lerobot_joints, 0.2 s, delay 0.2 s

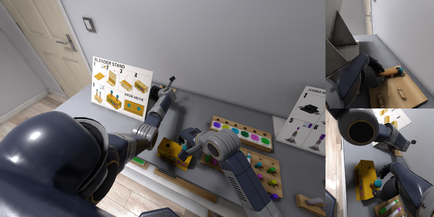R joints -3 36 -53 100 29 -82 8, 377 130 115, -3 1 -100, 50 86 0, 42, tips 15 18 125, 24 75 125, 7 75 125, -10 41 62, -22 40 56. L joints 16 48 -2 31 -56 -50 124, 689 504 30, 61 23 -76, 19 -97 -14, 10, tips 15 -34 125, 24 -58 127, 6 -59 125, -10 -42 56, -22 -42 51. Torso joints 632. Base. Head 36 47. Camera 99 48 653, 56 40 -73, 58 -81 0
{"right_j1.pos": -2.7, "right_j2.pos": 36.0, "right_j3.pos": -53.4, "right_j4.pos": 99.9, "right_j5.pos": 29.4, "right_j6.pos": -82.1, "right_j7.pos": 7.5, "right_grip.pos": 44, "right_thumb_x.pos": 15.3, "right_thumb_y.pos": 18.1, "right_thumb_z.pos": 124.6, "right_index_x.pos": 23.8, "right_index_y.pos": 75.0, "right_index_z.pos": 125.0, "right_middle_x.pos": 6.8, "right_middle_y.pos": 75.3, "right_middle_z.pos": 124.9, "right_ring_x.pos": -10.0, "right_ring_y.pos": 40.8, "right_ring_z.pos": 61.9, "right_little_x.pos": -21.6, "right_little_y.pos": 39.7, "right_little_z.pos": 55.8, "left_j1.pos": 15.8, "left_j2.pos": 48.2, "left_j3.pos": -1.5, "left_j4.pos": 31.5, "left_j5.pos": -56.2, "left_j6.pos": -50.0, "left_j7.pos": 124.4, "left_grip.pos": 10, "left_thumb_x.pos": 15.2, "left_thumb_y.pos": -33.8, "left_thumb_z.pos": 124.7, "left_index_x.pos": 24.0, "left_index_y.pos": -58.4, "left_index_z.pos": 126.5, "left_middle_x.pos": 6.3, "left_middle_y.pos": -59.2, "left_middle_z.pos": 125.5, "left_ring_x.pos": -10.3, "left_ring_y.pos": -41.6, "left_ring_z.pos": 56.3, "left_little_x.pos": -21.8, "left_little_y.pos": -41.5, "left_little_z.pos": 51.0, "t1.pos": 631.6, "forward.pos": 0.0, "left.pos": 0.0, "turn_left.pos": 0.0, "pan.pos": 35.7, "tilt.pos": 46.7}

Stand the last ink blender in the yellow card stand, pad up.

{"right_j1.pos": -2.9, "right_j2.pos": 36.7, "right_j3.pos": -53.0, "right_j4.pos": 100.4, "right_j5.pos": 29.8, "right_j6.pos": -83.0, "right_j7.pos": 8.0, "right_grip.pos": 44, "right_thumb_x.pos": 15.4, "right_thumb_y.pos": 17.8, "right_thumb_z.pos": 124.6, "right_index_x.pos": 23.7, "right_index_y.pos": 75.2, "right_index_z.pos": 125.0, "right_middle_x.pos": 7.0, "right_middle_y.pos": 75.0, "right_middle_z.pos": 124.9, "right_ring_x.pos": -9.9, "right_ring_y.pos": 41.1, "right_ring_z.pos": 64.4, "right_little_x.pos": -20.5, "right_little_y.pos": 38.7, "right_little_z.pos": 58.7, "left_j1.pos": 15.7, "left_j2.pos": 47.9, "left_j3.pos": -1.2, "left_j4.pos": 33.2, "left_j5.pos": -55.5, "left_j6.pos": -50.7, "left_j7.pos": 122.8, "left_grip.pos": 0, "left_thumb_x.pos": 16.2, "left_thumb_y.pos": -46.8, "left_thumb_z.pos": 120.8, "left_index_x.pos": 23.0, "left_index_y.pos": -49.4, "left_index_z.pos": 123.5, "left_middle_x.pos": 6.3, "left_middle_y.pos": -54.2, "left_middle_z.pos": 122.5, "left_ring_x.pos": -10.1, "left_ring_y.pos": -43.5, "left_ring_z.pos": 55.5, "left_little_x.pos": -21.3, "left_little_y.pos": -41.4, "left_little_z.pos": 51.3, "t1.pos": 631.6, "forward.pos": 0.0, "left.pos": -0.1, "turn_left.pos": 0.0, "pan.pos": 35.6, "tilt.pos": 46.7}
